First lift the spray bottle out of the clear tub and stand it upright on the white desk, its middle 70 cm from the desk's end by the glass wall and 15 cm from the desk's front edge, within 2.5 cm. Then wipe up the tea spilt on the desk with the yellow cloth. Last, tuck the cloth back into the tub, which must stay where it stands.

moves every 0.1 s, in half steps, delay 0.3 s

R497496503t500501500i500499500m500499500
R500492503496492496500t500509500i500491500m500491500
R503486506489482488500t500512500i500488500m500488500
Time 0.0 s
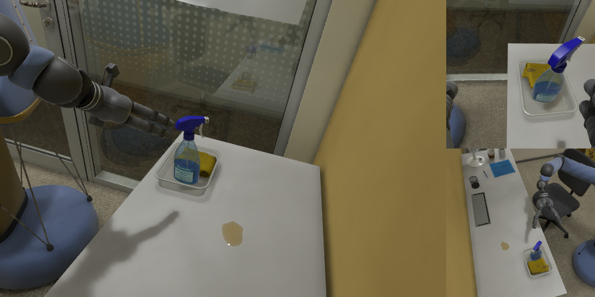C532 R454587409527562574594500466152t500408677i515590678m485590678e343577297

R504482507483474483500t500511499i500489499m500489499
R506480509482472481500t500508499i500490499m500490499
R506480509483472483500t500506500i500489500m500489500
R504480507483470483500t500506500i500488500m500488500
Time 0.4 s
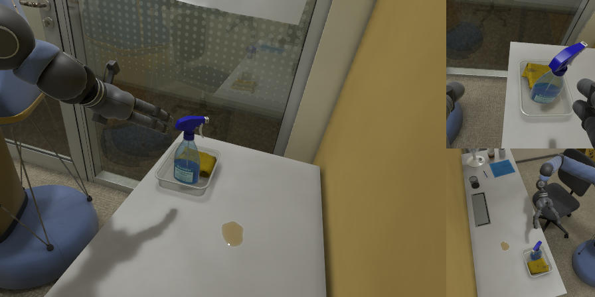C532 R455585410523565572597491477135t500420677i515578678m485578678e348571296

R504480507483470483500t500506500i500488500m500488500
R506480509482472481500t500507500i500488500m500488500
R506480509482472481500t500508500i500488500m500488500
R506480509482472481500t500509500i500488500m500488500
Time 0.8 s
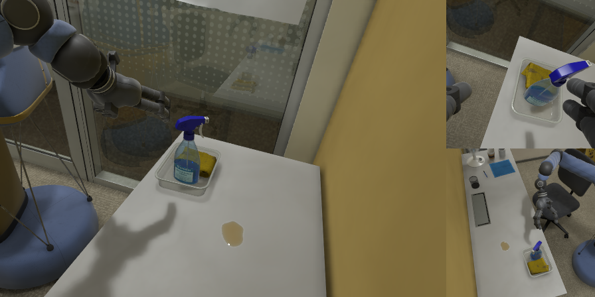C532 R456582411517571568597477500113t500428677i515564678m485564678e355558296

R506480509483472483500t500509500i500488500m500488500
R506482509483472483500t500509500i500495500m500495500
R507482510483472483500t500510500i500495500m500495500
R505482511482472481500t500510500i500496500m500496500
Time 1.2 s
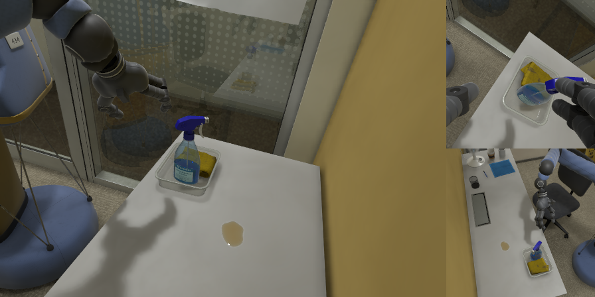C532 R458578412514577562591466523089t500438677i515549678m485549678e361545298

R505482511482470481500t500510500
R505482511482470481500t500503500i500496500m500496500
R507482510483472483500t500512498i500489498m500489498
R507484510483472483500t500503500i500498500m500498500e522460515
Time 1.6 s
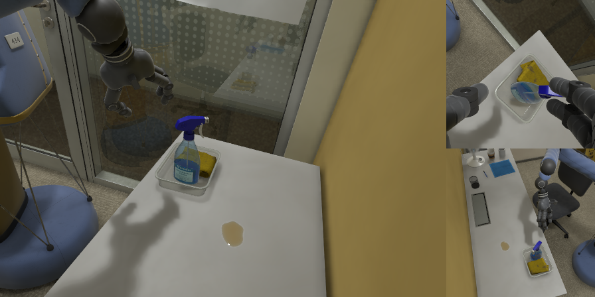C532 R459575414512583555579459546071t500450677i515544678m485544678e367532300

R505484511482472481500i500503500m500503500e524462516
R507486513482472481500e522460517
R507484513482472481500e520460517
R507486513483472483500e517460517
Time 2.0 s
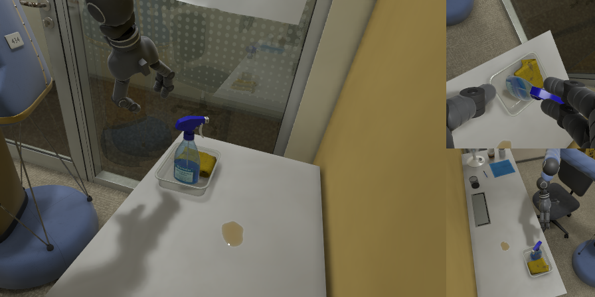C532 R461573415512588546561457566062t500456676i515540678m485540678e373522304

R508488514483470483500e511452517
R510490513483472483500e504444518
R511492514482472481500e502442520
R508492514482472481500e502450520
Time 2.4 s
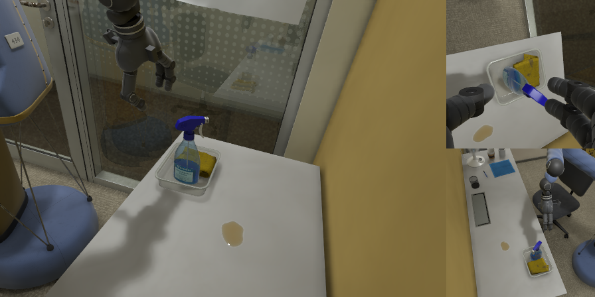C532 R464570417515591538540459582065t500455677i515543678m485543678e376511308

R508496514482472481500e505462517
R510498513485472481500
R511500514485472481500
R508502514483472483500
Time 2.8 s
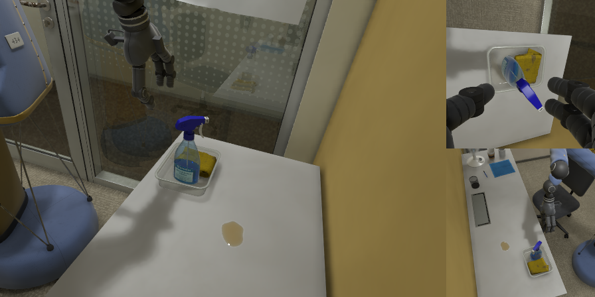C532 R466570420520593530517467593066t500455677i515543678m485543678e378499313

R508504514482470481500
R507504513483472480500
R507506513483472480500
R505508511483472483500
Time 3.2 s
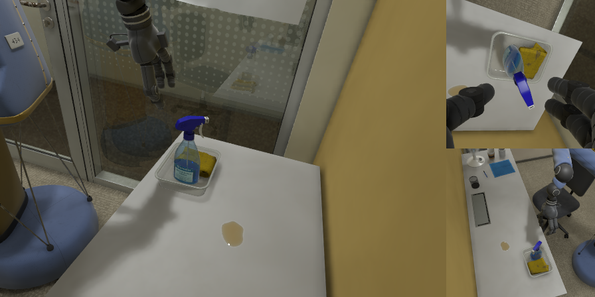C532 R469571422526594523493478597066t500455677i515543678m485543678e380493317

R505508511483472483500
R505508511482472481500
R504506510488478484500
hold
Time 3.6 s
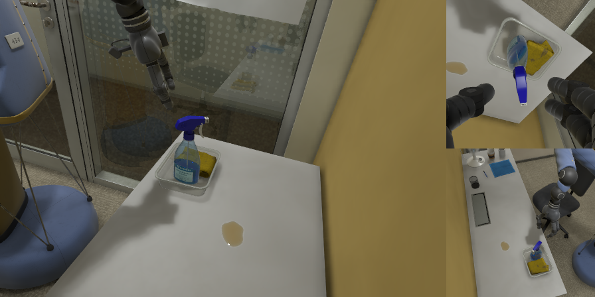C532 R471573424534592518471492595066t500455677i515543678m485543678e382489319

R499498501499498499500
Re503516492
hold
hold
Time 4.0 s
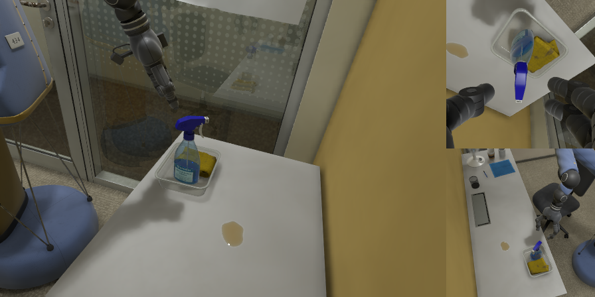C532 R472574425539591516461500592066t500455677i515543678m485543678e382488320

hold
hold
hold
R494494503
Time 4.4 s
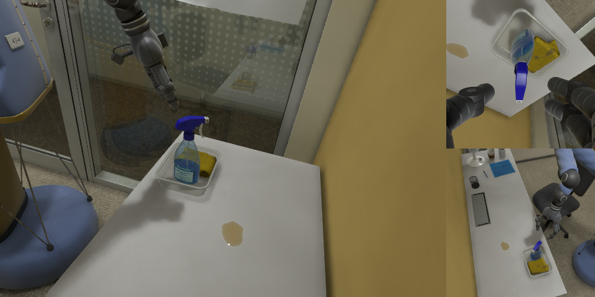C532 R472574425539591516461500592066t500455677i515543678m485543678e383489320

hold
hold
hold
R508508506
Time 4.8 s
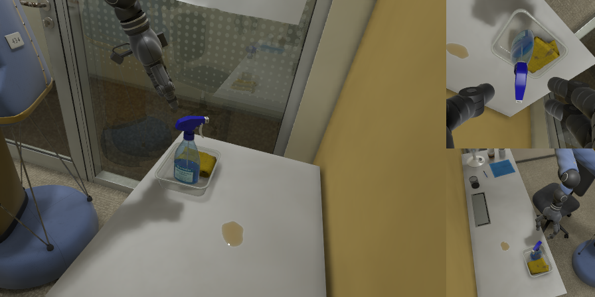C532 R472574425538591516461500592066t500455677i515543678m485543678e383489320

R520520512
R525526515
R525528515
R527528513
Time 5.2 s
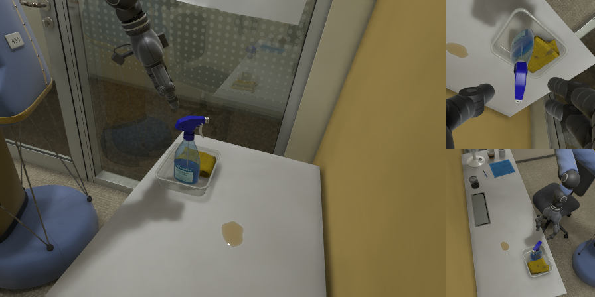C532 R474576426538591516461500592066t500455677i515543678m485543678e385489321

R525532512501498499500t500504500i500496501m500496501
R522534512t500505500
R520534512t500505500i500495500m500495500
R515532510t500505500i500495500m500495500
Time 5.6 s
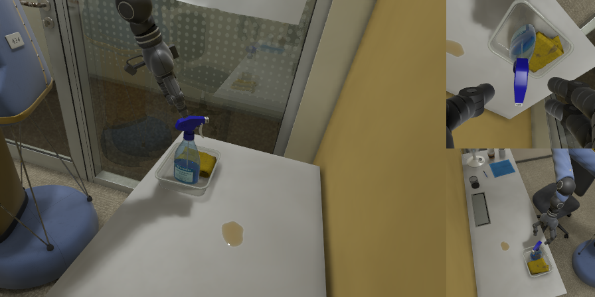C532 R480583429538591516461500592064t500456677i515543678m485543678e390488325

R514530509t500505500i500495500m500495500
R510528507t500505500i500495500m500495500
R510524507t500506500i500495500m500495500
R508520506t500506500i500495500m500495500
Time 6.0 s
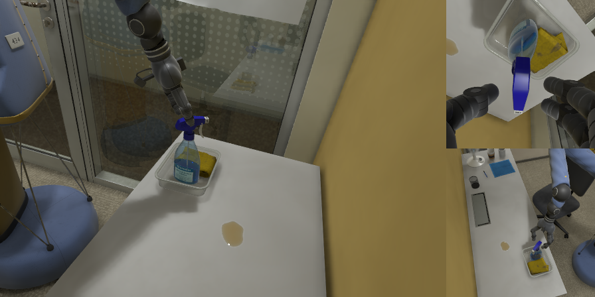C532 R484590430538591516461500592052t500462677i515536678m485536678e395489327

R506518506t500506500i500495500m500495500
R501508504t500506500i500495500m500495500
R500500503t500506500i500495500m500495500
Rt500506500i500495500m500495500e500516492
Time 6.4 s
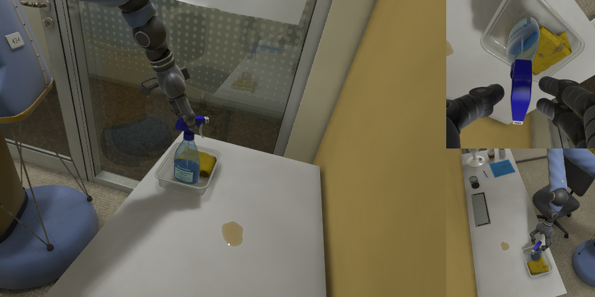C532 R487596431538591517461500592039t500469677i515531678m485531678e398490329

Rt500505500i500495500m500495500
Rt500505500i500495500m500495500
Rt500505500i500495500m500495500
Rt500506500i500495500m500495500
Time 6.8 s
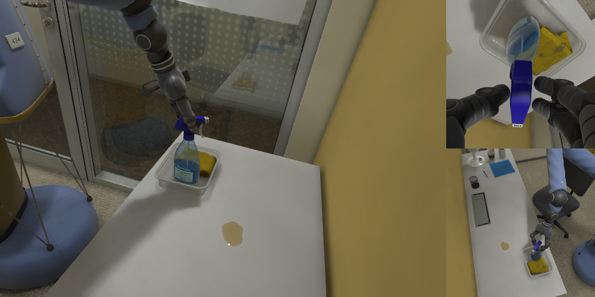C532 R487596432539591517461500592026t500477677i515525678m485525678e398491328

Rt500501500i500499500m500499500
Rt500512495i500491497m500491497
Rt500523489i500482493m500483493
Rt500531484i500476490m500476490
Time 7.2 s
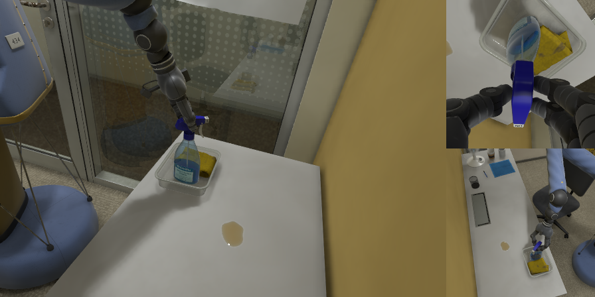C532 R487596432539591517461500592020t500479678i515522679m485522679e398491328

Rt500529485
R497492503t500529485i500476490m500476490
R496470501
R496442501
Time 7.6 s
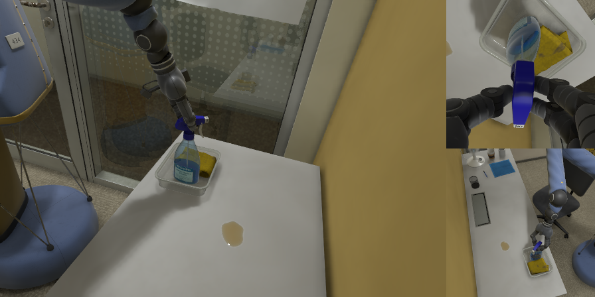C532 R487596432538591517461500592017t500481676i515521678m485520678e398491328

R496418501
R496404499499502499500
R493402479499508499500e465484487
R487410455500514500500
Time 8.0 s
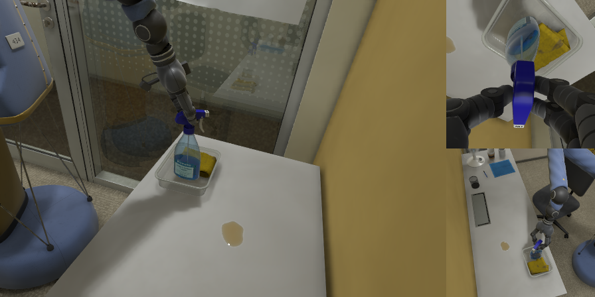C532 R487587431539591517461500592017t500482676i515521678m485520678e395487328

R480444425500518500500
R475474402500522500500
R474496392500524500500
R474502389500524500500e447576440
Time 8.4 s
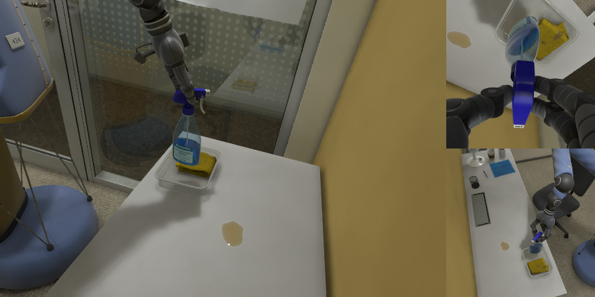C532 R484570422540590514469500595017t500482676i515521678m485520678e386486323

R474504392499524501500e453584443
R473504398497522500500
R477502419497518500500
R483500439497514500500
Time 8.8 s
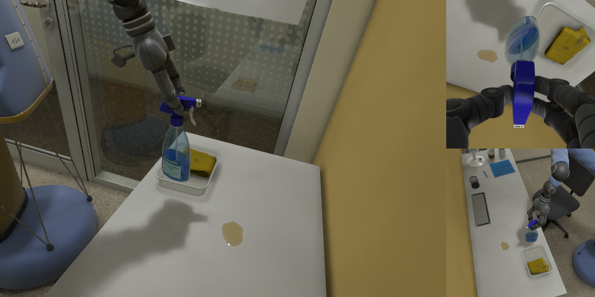C532 R479570399542590508485498599017t500482676i515521678m485520678e374501311

R487500452499512501500
R488500453499512501500e473526484
R487500455497512500500e468510487
R487498455497510500500e463502488
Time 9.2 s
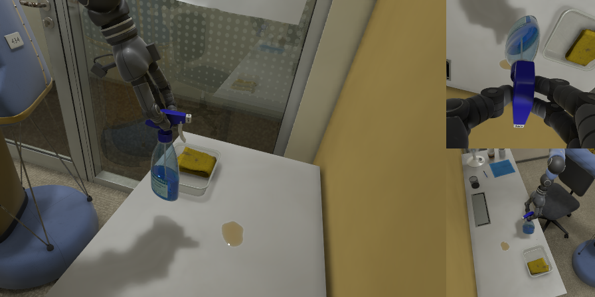C532 R476571384543590504495498600017t500482676i515521678m485520678e368513304

R487498455500510500500e463508488
R487498455500510500500e463510488
R487498455499510499500e465510490
R485498453497512500500e468510490
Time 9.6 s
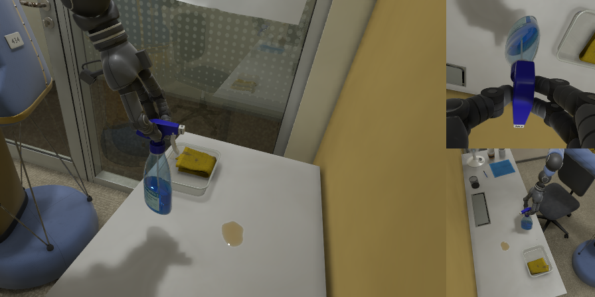C532 R474572374543590501503498600017t500482676i515521678m485520678e360513302

R485498453499512501500e469508491
R487498452500512500500e463506491
R487496452500512500500e459498492
R484500443499512499500e448480498
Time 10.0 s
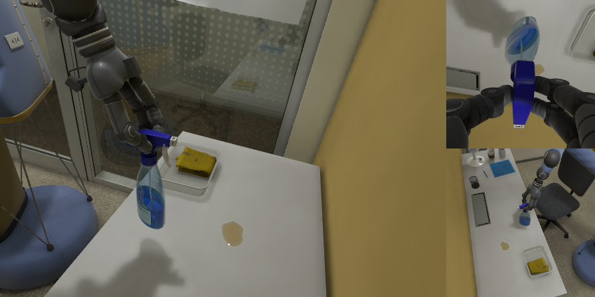C532 R471573363542591497511498599017t500482676i515521678m485520678e353514300

R483504436499514501500e436454503
R479508426500516500500e426432513
R479526423500518500500e425414523
R480546425499518499500e439428523
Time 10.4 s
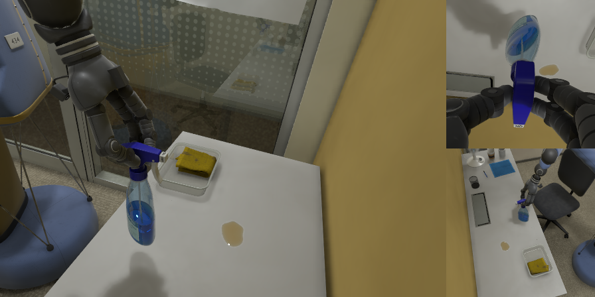C532 R468574351542591494519498598017t500482676i515521678m485520678e342508300

R484560443499512499500e466472511
R492562469e485512495
R497556489
R496542499
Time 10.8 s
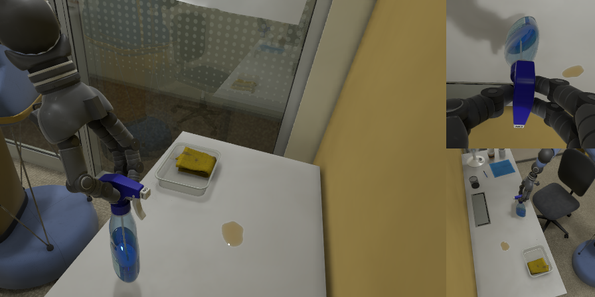C532 R465584336541591488531498595017t500482676i515521678m485520678e331495304

R496518504
hold
hold
R497496503
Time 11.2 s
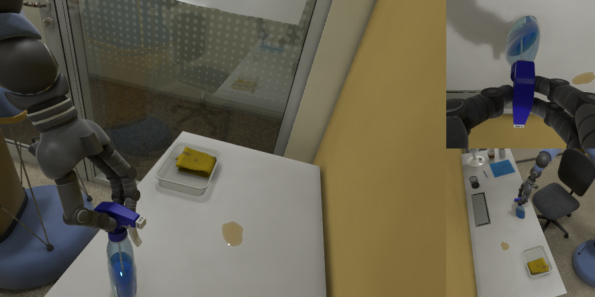C532 R464594334541590489531498595017t500482676i515521678m485520678e330498303

R499496501
hold
R499498501
R497504503
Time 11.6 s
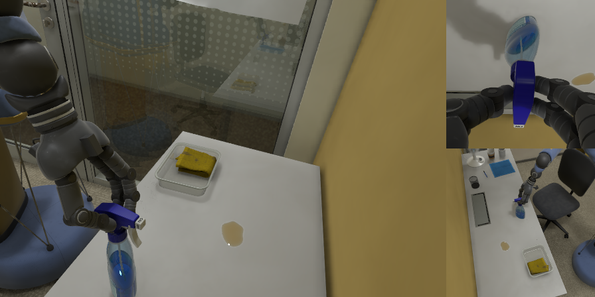C532 R464594334541590488531498595017t500482676i515521678m485520678e330498303

R497506503
R497506503
R497506503t500528486i500475489
R497506503
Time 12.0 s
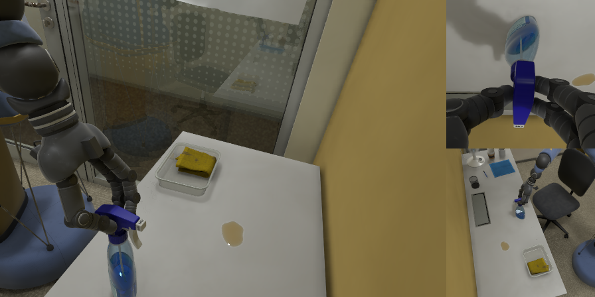C532 R465595334541590489531498595017t500482676i515521678m485520678e331499302

R499506501
R497494503
R497494503
hold
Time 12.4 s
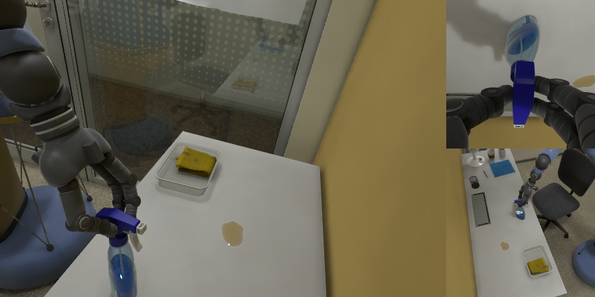C532 R465597334541590488531498595016t500482676i515521678m485520678e331500302

hold
hold
hold
R499496501t500525488i500478491m500478491
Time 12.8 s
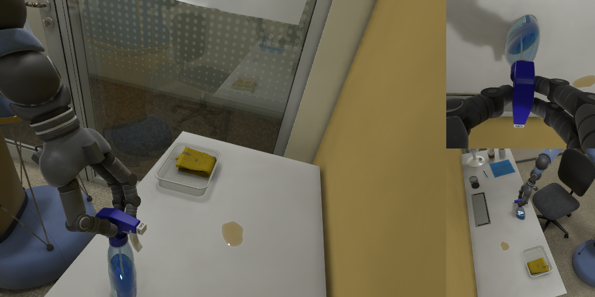C532 R465597334541590489531498595017t500482676i515521678m485520678e331500302

Rt500512496i500490497m500490497
Rt500499500i500501500m500501500
Rt500498500i500502500m500502500
Rt500498500i500503500m500503500
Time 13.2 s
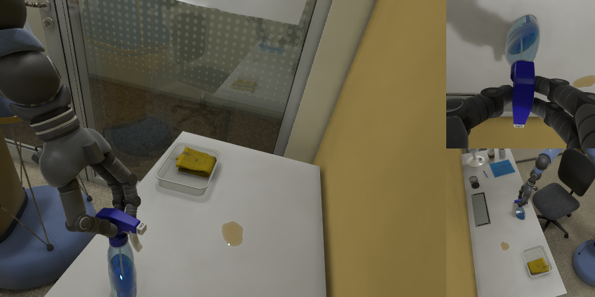C532 R465597334541590488531498595017t500481676i515521678m485521678e331500302

Rt500497500i500503500m500503500
Rt500492500i500506500m500506500
Rt500491500i500504500m500504500
Rt500494500
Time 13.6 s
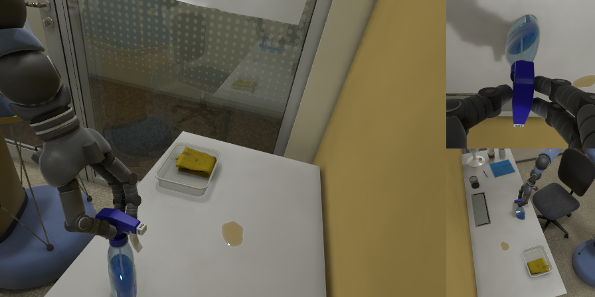C532 R465597334541590488531498595024t500478677i515524678m485524678e331500302

Rt500498500
hold
Rt500501500
hold
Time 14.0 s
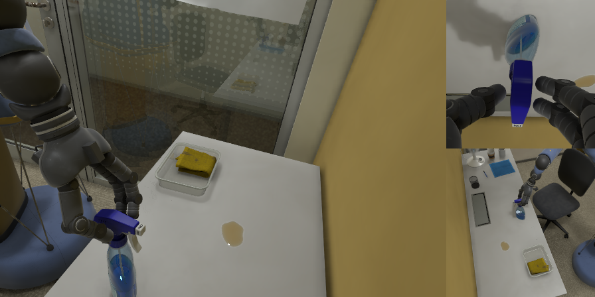C532 R465597334541590488531498595036t500470677i515528678m485528678e331500302

hold
R490468504t500497500i500504500m500504500
R484438507
R483416517500502500500t500497500
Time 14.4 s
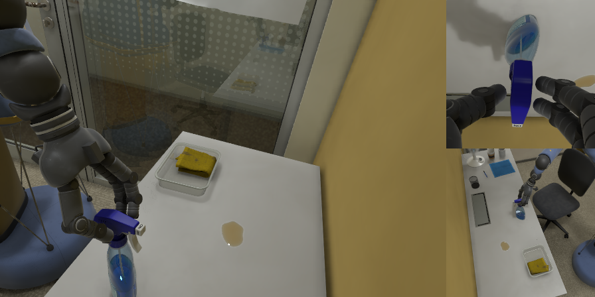C532 R465597334541590488531498595035t500471677i515528678m485528678e331500302

R487414532
R500442561
R514472587
R523500589
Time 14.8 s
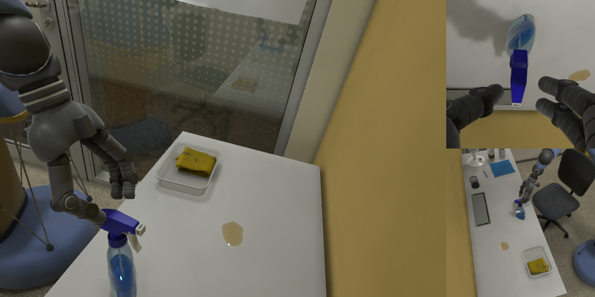C532 R462584336541590488531498595042t500467677i515532678m485531678e328495304

R520508578500498500500e567522497
R517510572500496500500
R516508568
R516508568501498501500e558494514
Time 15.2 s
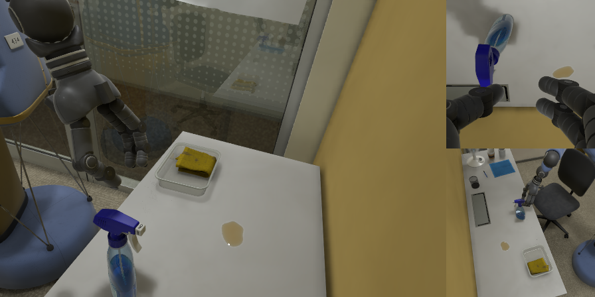C532 R466580354541591488531499595042t500467677i515532678m485532678e341493305

R516508571501498501500e558496514
R517510570
R519510571500496500500
R519508574
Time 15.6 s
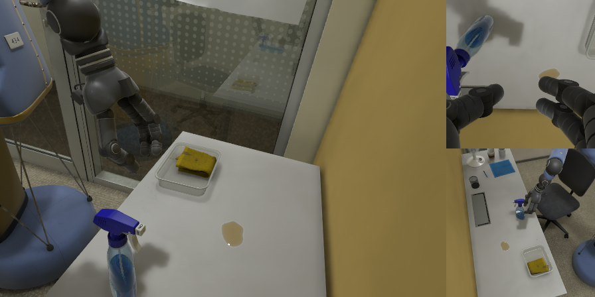C532 R470583368540591488530499595042t500467677i515532678m485532678e354490309

R520510581
R521512588503498500500
R524514597501496501500
R525514601501494501500
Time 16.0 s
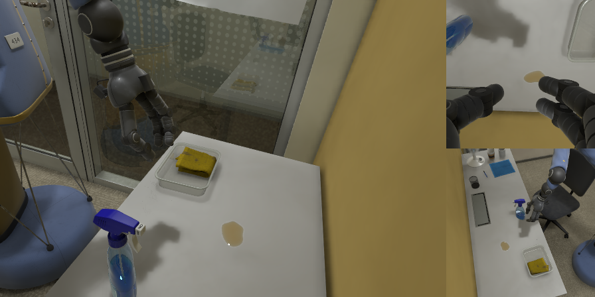C532 R474586384540591488529500596042t500467677i515532678m485532678e368479320

R527516605
R527516605503496500500
R527518605503496500500
R527522605501496501500
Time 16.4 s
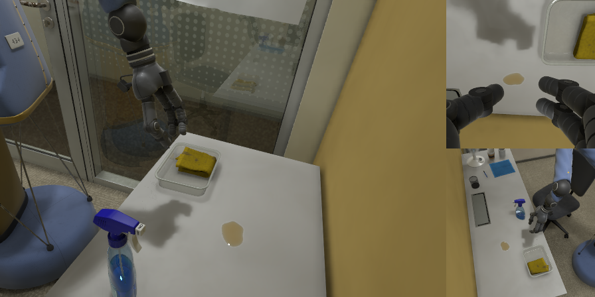C532 R480590405539592489526500597042t500467677i515532678m485532678e385467337

R527532599
R525544595503496500500
R521558585503496500500
R519570574500496500500
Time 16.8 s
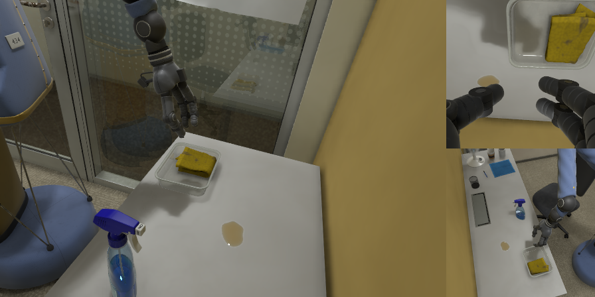C532 R486596427538592490524501597042t500467677i515532678m485532678e403460357

R516584563500496500500
R513590548
R508590534e569574517
R504582524e565600484
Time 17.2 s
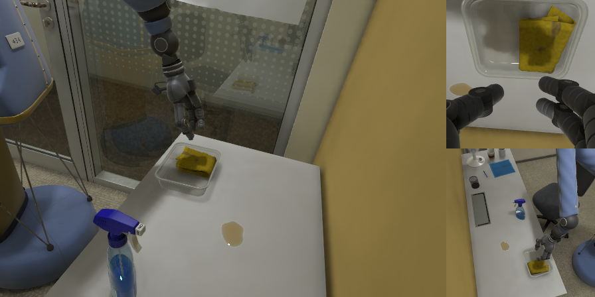C532 R491611443537592491522501598042t500467677i515532678m485532678e421464375

R503570514e554606464
R501556507e539582474
R500536506e523548489
R497512506
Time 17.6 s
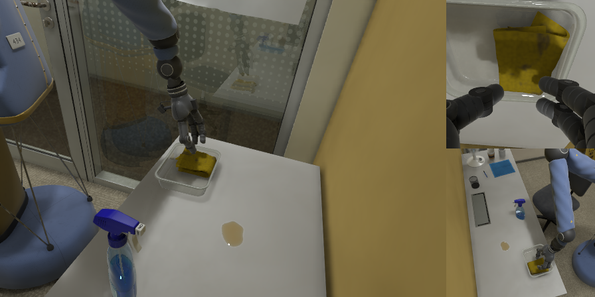C532 R492629449537592492521500598042t500467677i515532678m485532678e434481376

hold
hold
hold
hold
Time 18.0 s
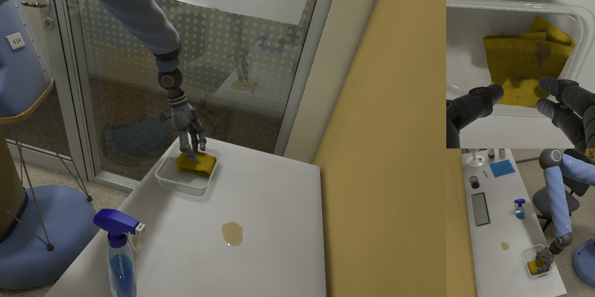C532 R492634450538592492521500598042t500467677i515532678m485532678e437487376

hold
R500498500
hold
hold
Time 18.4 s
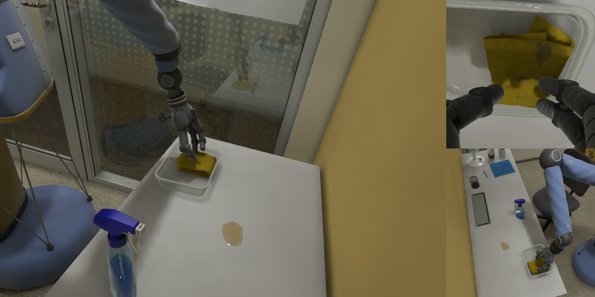C532 R493634450538592492521500598042t500467677i515532678m485532678e437487375

hold
R497498503
R497504503
R496508501
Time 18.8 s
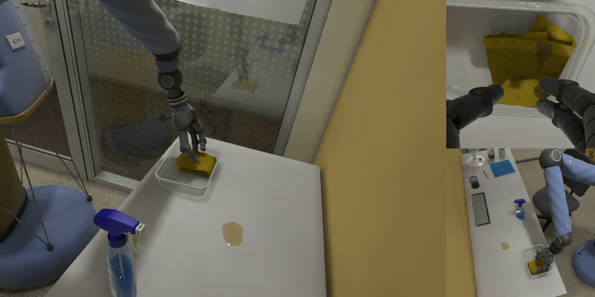C532 R493635449538592492521500598042t500467677i515532678m485532678e437487375

R496510501
R496508501
R497508503
R497508503
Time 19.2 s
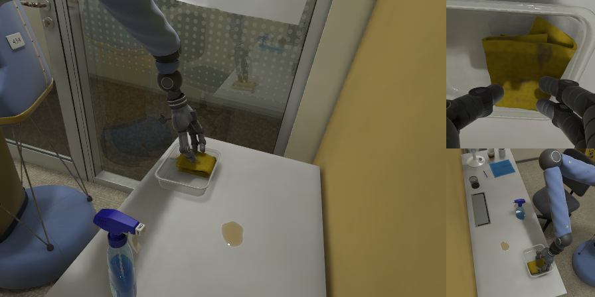C532 R492636450538592492521500598042t500467677i515532678m485532678e438488376

R497508503
R497508500
R497510500
R497510500
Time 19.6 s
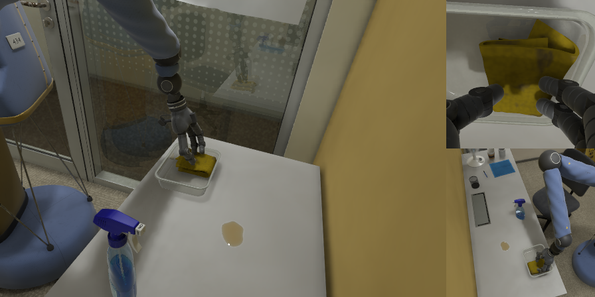C532 R492639450538592492521500598042t500467677i515532678m485532678e439489377

R499510501
R499508501
R499508501
R499508501
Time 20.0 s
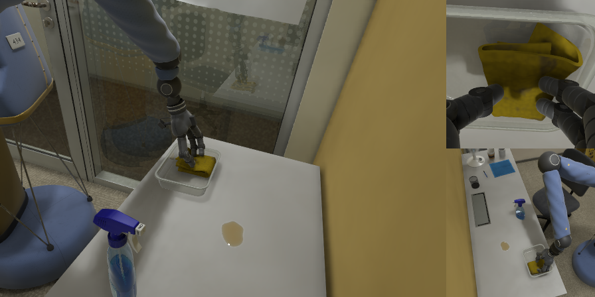C532 R492641450538592492521500598042t500467677i515532678m485532678e440491377

R499510501500498500500
R499512501
R497514500
R497496500
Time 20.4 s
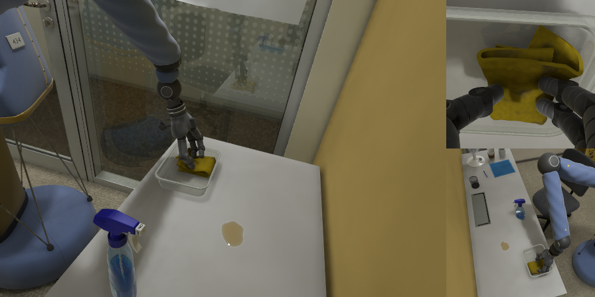C532 R492643450538592492521500598041t500467677i515531678m485531678e441492377

Rt500499500
hold
Ri500502501
hold
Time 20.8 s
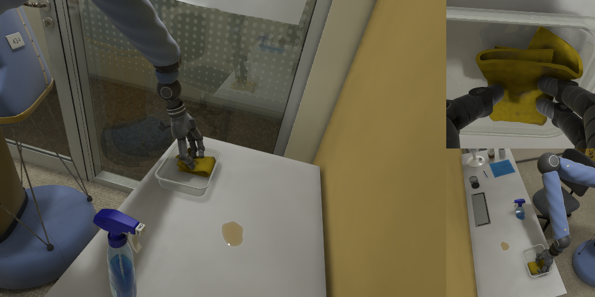C532 R492643450538592493520499598041t500467677i515531678m485531678e440492376

hold
Rt500505500i500496501m500495500
hold
Rt500505500i500495500m500494500
